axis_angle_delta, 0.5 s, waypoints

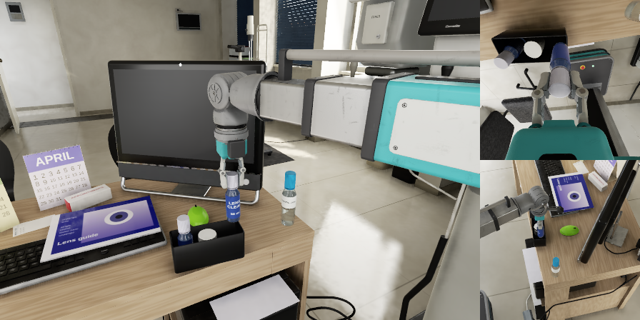R 644 195 186, 0 0 -100, -11 -99 0, 24. Camera 134 418 465, 84 -40 -38, -43 -90 -1

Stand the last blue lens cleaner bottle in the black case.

position: -0.7 1.6 0.0; rotation: 0.92 0.40 -0.01 0.3; gripper: 1.3
